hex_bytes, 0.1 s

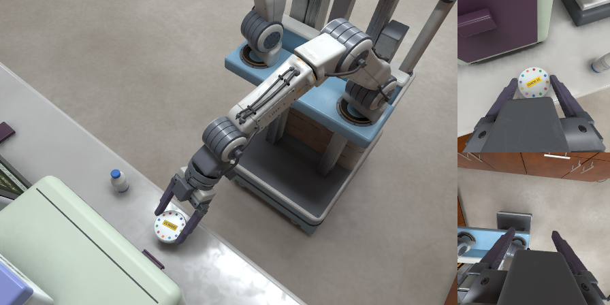R -118 463 763, 0 100 0, -78 0 62, 80. L -111 717 275, -47 80 -37, -62 0 79, 71. Camera 767, 2 84 54, 100 -2 0

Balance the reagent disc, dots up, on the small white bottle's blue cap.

80080080080080080000086F8D67A27D180083E266
